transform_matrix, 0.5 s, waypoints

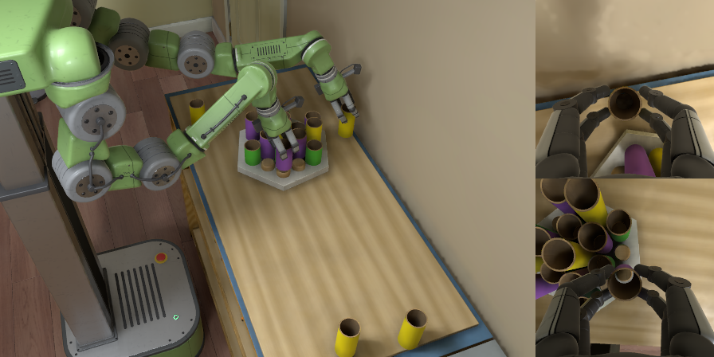R 528 -106 135, 28 0 -96, 12 -99 3, 26, tips 19 -21 146, 18 21 146, -18 22 146, -18 -23 146. L 770 10 104, 46 -9 -88, -20 -98 0, 40, tips 19 28 147, 18 -29 147, -18 -28 147, -18 30 147. Base. Camera 146 -1099 1165, 22 64 -74, 95 -32 0
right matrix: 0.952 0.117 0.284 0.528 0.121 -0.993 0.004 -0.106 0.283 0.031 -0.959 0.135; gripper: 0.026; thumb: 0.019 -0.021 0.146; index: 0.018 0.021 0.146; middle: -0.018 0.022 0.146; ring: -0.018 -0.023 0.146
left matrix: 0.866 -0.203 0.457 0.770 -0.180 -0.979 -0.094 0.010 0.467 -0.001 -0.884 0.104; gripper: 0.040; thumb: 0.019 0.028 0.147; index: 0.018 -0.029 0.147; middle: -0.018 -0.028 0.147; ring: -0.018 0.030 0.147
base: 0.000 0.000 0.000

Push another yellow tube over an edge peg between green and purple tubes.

right matrix: 0.951 0.117 0.286 0.527 0.119 -0.993 0.011 -0.106 0.285 0.024 -0.958 0.102; gripper: 0.011; thumb: 0.018 -0.015 0.144; index: 0.019 0.011 0.143; middle: -0.017 0.014 0.144; ring: -0.018 -0.014 0.144
left matrix: 0.865 -0.203 0.458 0.770 -0.180 -0.979 -0.094 0.010 0.468 -0.001 -0.884 0.103; gripper: 0.016; thumb: 0.019 0.020 0.145; index: 0.018 -0.019 0.145; middle: -0.018 -0.020 0.145; ring: -0.018 0.020 0.145
